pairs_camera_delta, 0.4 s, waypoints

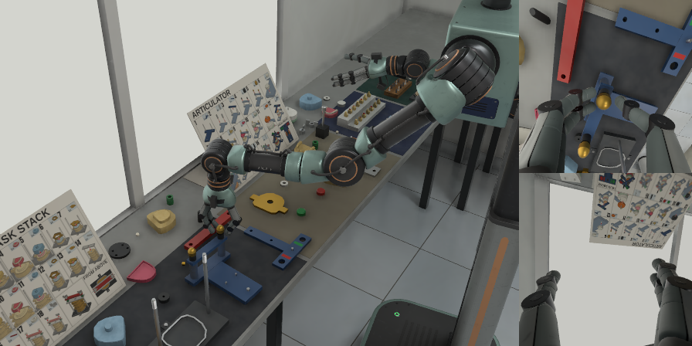R 265 -334 1949, -90 -2 44, -35 65 -68, 126, tips 0 -75 146, 12 74 147, -12 74 147. L -104 149 1653, 0 81 59, 93 23 -30, 26, tips 0 22 146, 12 -21 147, -12 -21 147. Base. Camera 2019, 0 -81 -59

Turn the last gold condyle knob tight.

R: position x=+0 y=+0 z=+0 thumb thumb_x=+0 thumb_y=+0 thumb_z=+0 | L: position x=+0 y=-1 z=+1 rotation rx=+0.1 ry=-41.2 rz=-30.1 grip=-1 thumb thumb_x=+0 thumb_y=+0 thumb_z=+0 index index_x=+0 index_y=+0 index_z=+0 middle middle_x=+0 middle_y=+0 middle_z=+0 | base forward=+0 left=+0 turn_left=+0.0
